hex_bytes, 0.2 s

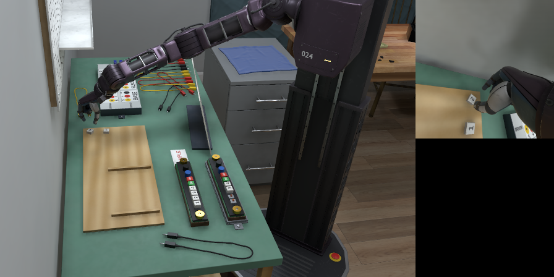R -341 836 1367, 0 100 0, -95 0 32, 17, tips 13 19 105, 13 60 105, 5 37 62, -9 34 55, -18 33 50. Base. Camera 896, 4 54 84, 100 -7 0

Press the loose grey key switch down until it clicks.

8057FC852800800800CA2800800800800800800800800800800800800800800800800800800
